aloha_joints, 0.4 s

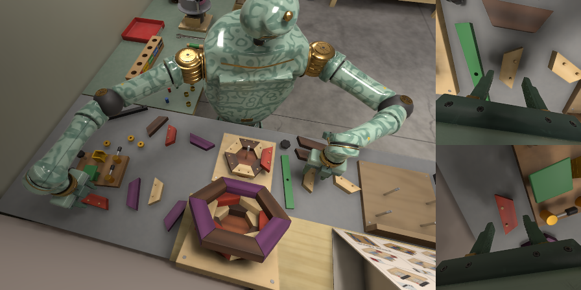R joints 97 67 -73 54 121 -121 -43, 519 -622 76, -4 -3 -100, -94 33 3, 56. L joints 97 45 -79 111 128 -119 81, 492 191 72, 0 -1 -100, 43 90 0, 55. Torso joints 211. Base. Camera 759 -179 790, -50 3 -87, 7 100 -1
[1.702, 0.785, -1.386, 1.944, 2.239, -2.083, 1.411, 0.50, 1.685, 1.166, -1.273, 0.937, 2.110, -2.120, -0.758, 0.51, 0.211, 0.000, 0.000, 0.000]

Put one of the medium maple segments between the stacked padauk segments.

[1.702, 0.785, -1.386, 1.945, 2.239, -2.083, 1.412, 0.50, 1.660, 1.189, -1.256, 0.948, 2.117, -2.068, -0.790, 0.51, 0.211, 0.000, 0.000, 0.000]
